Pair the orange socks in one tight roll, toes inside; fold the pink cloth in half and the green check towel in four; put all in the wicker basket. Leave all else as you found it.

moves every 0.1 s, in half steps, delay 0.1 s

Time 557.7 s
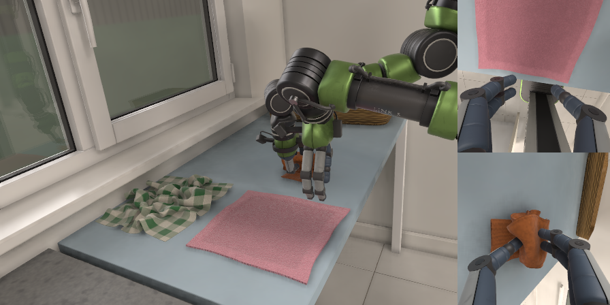C520 R537598491530569566529428563036t500470646i512523646m488524646e611532459 L537582414500600500546500589056t500537646i512464646m488464647e601536353

R500490497480500510500t500498500i500507500m500507500
R501488494473500513500
R500482493463500518500
R498476491453500521500
R498468494445500524500
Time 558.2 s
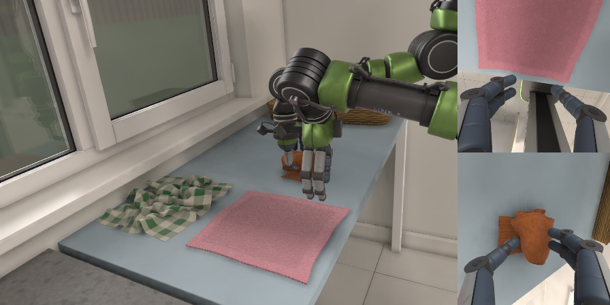C520 R537596489522585548536447577045t500468645i512531646m488530646e616533462 L537582414500600500546500589056t500537646i512464646m488464647e601536353

R500460500441500528500
R508458511439504529500
R514458525440508531500
R519462538443514531500
R525468549449518529500
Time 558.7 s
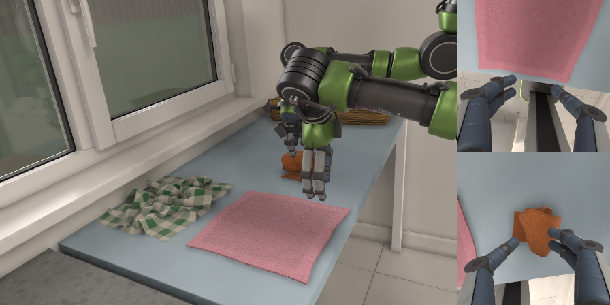C520 R538588492502600505546495589045t500468645i512530646m488530646e623535467 L537582414500600500546500589056t500537646i512464646m488464647e601536353

R524476547457520523500
R520482540468516517500
R514490525480510510500
hold
hold
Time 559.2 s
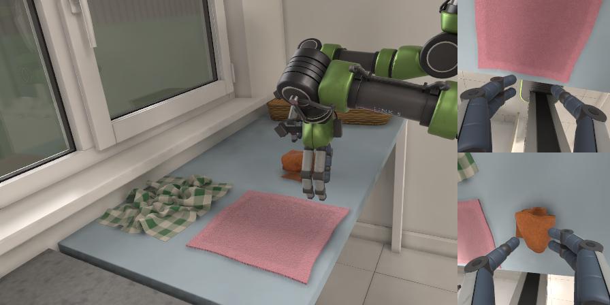C520 R541584499488598483554521582045t500468645i512530646m488530646e626535470 L537582414500600500546500589056t500537646i512464646m488464647e601536353

hold
R508518501502506499500
R517542502503514498500t500506499i500496500m500496500
R526568505503520498500t500502500i500498500m500498500
R531580504505522496500t500507498i500495499m500495499
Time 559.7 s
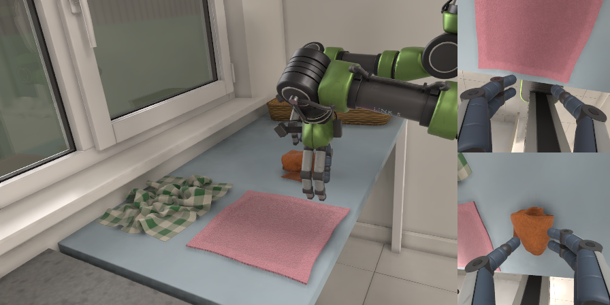C520 R543591499489598484559519578040t500471645i512528646m488528646e628536469 L537582414500600500546500589056t500537646i512464646m488464647e601536353

R524576505504518499500t500499500i500500501m500500501
R516564501i500500501m500500501
R506546501
R503534500t500499501
hold
